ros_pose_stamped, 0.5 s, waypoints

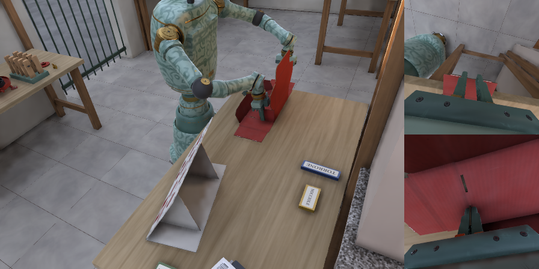R 512 -140 17, 19 0 -98, 1 100 0, 2. L 488 276 29, 0 -16 -99, 100 -2 0, 21. Base. Camera 925 -1324 978, -43 64 -64, 87 48 -10
right_pose: {position: {x: 0.5118, y: -0.1404, z: 0.0165}, orientation: {x: 0.004, y: 0.995, z: 0.000, w: 0.098}}
right_gripper: {position: 0.0024}
left_pose: {position: {x: 0.4877, y: 0.2761, z: 0.0293}, orientation: {x: 0.713, y: 0.696, z: -0.055, w: 0.055}}
left_gripper: {position: 0.0207}
base: {forward: 0.0000, left: 0.0000, turn_left: 0.000}

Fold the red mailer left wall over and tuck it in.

right_pose: {position: {x: 0.5125, y: -0.1412, z: 0.0042}, orientation: {x: 0.001, y: 0.996, z: -0.002, w: 0.094}}
right_gripper: {position: 0.0000}
left_pose: {position: {x: 0.4923, y: 0.2633, z: -0.0150}, orientation: {x: 0.694, y: 0.696, z: -0.133, w: 0.129}}
